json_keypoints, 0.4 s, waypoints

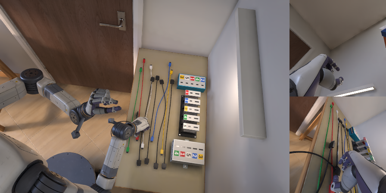R 502 -346 807, -3 -31 -95, 100 -10 0, 23, tips 16 21 107, 17 73 108, 6 43 74, -10 40 66, -22 40 59. L 414 -277 1281, 35 -89 28, -7 -32 -94, 11, tips 15 -29 124, 15 -66 126, 6 -44 74, -10 -40 66, -22 -39 59. Base. Camera 207 -480 2000, 37 17 -91, 50 -86 4
{"right": {"points": [506.3, -309.3, 921.1, 481.1, -344.3, 807.0, 523.8, -348.4, 806.9], "thumb": [16.4, 20.6, 106.7], "index": [17.1, 73.4, 107.6], "middle": [6.1, 43.5, 73.8], "ring": [-10.1, 40.0, 65.9], "little": [-21.7, 39.5, 59.2]}, "left": {"points": [371.1, -169.3, 1248.3, 412.4, -281.5, 1266.8, 414.7, -271.6, 1296.0], "thumb": [14.8, -29.0, 123.9], "index": [15.4, -66.2, 125.5], "middle": [6.5, -43.8, 73.9], "ring": [-9.6, -40.0, 65.7], "little": [-21.6, -38.9, 59.3]}, "base": [0.0, 0.0, 0.000]}

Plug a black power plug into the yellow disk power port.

{"right": {"points": [506.2, -308.8, 913.0, 481.2, -343.9, 798.9, 523.8, -347.9, 798.8], "thumb": [16.5, 20.5, 106.6], "index": [17.5, 73.8, 107.6], "middle": [6.1, 43.5, 73.9], "ring": [-10.2, 39.9, 65.8], "little": [-21.0, 39.7, 58.7]}, "left": {"points": [370.9, -169.1, 1248.3, 412.2, -281.3, 1266.7, 414.6, -271.3, 1296.3], "thumb": [14.5, -28.2, 123.9], "index": [15.2, -66.5, 125.5], "middle": [6.1, -43.8, 73.1], "little": [-20.8, -39.1, 58.8]}}
